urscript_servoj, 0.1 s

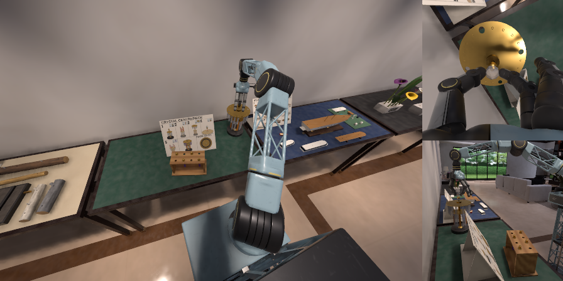R joints 39 58 26 51 -23 75 -165, 847 -414 326, -1 1 -100, -84 54 1, 25, tips 0 -26 175, 30 95 176, 0 22 177, -30 94 176. Torso joints 664. Base. Head -22 48. Camera 13 173 964, 62 -25 -74, -38 -93 0
servoj([0.6740, 1.0152, 0.4620, 0.8902, -0.3971, 1.3173, -2.8830])
rq_move(214)
set_thumb([0.000, -0.026, 0.175])
set_index([0.030, 0.095, 0.176])
set_middle([0.000, 0.022, 0.177])
set_ring([-0.030, 0.094, 0.176])
set_torso([0.664])
set_base([0.000, 0.000, 0.0000])
set_head([-0.3854, 0.8371])

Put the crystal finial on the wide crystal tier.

servoj([0.6751, 1.0144, 0.4618, 0.8951, -0.3970, 1.3136, -2.8822])
rq_move(238)
set_thumb([0.000, -0.017, 0.172])
set_middle([0.000, 0.010, 0.173])
